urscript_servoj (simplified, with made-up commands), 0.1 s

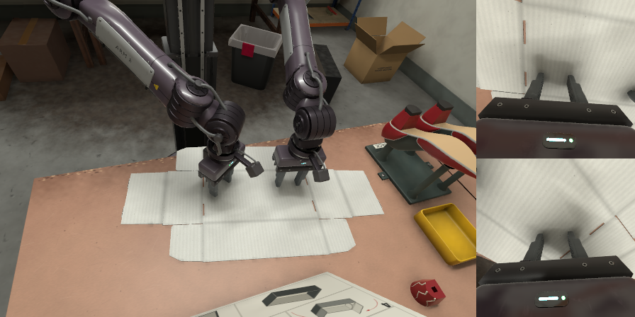R joints 4 5 -43 70 -16 -68 21, 347 -6 14, 1 1 -100, 60 -80 0, 44. L joints -8 -1 -9 78 8 -69 -7, 375 170 14, 1 0 -100, -15 -99 0, 43. Torso joints 945. Base. Camera 685 -123 559, -58 26 -77, 29 95 11
right: servoj([0.0724, 0.0808, -0.7479, 1.2170, -0.2876, -1.1830, 0.3734])
right: rq_move(152)
left: servoj([-0.1465, -0.0238, -0.1559, 1.3598, 0.1370, -1.2070, -0.1238])
left: rq_move(155)
set_torso([0.945])
set_base([0.000, 0.000, 0.0000])

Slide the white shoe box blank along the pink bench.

right: servoj([0.0222, 0.1454, -0.7122, 1.2751, -0.3331, -1.1722, 0.3489])
right: rq_move(151)
left: servoj([-0.1854, -0.0313, -0.2387, 1.3687, 0.2093, -1.1882, -0.0754])
left: rq_move(150)
set_torso([0.944])
set_base([0.000, 0.000, -0.0001])
